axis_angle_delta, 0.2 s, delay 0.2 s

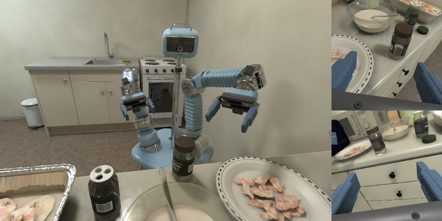R 406 96 977, 53 84 -11, 83 -54 -13, 94. L 386 409 1035, 91 -8 -42, -12 -99 -6, 94. Camera 834 505 1251, -75 -51 -41, -57 82 3

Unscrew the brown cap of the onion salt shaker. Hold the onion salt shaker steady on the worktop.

right position: 3.1 10.0 0.5; rotation: -0.03 -0.81 0.58 6.2
left position: 5.7 -1.0 1.1; rotation: -0.13 0.06 -0.99 14.1
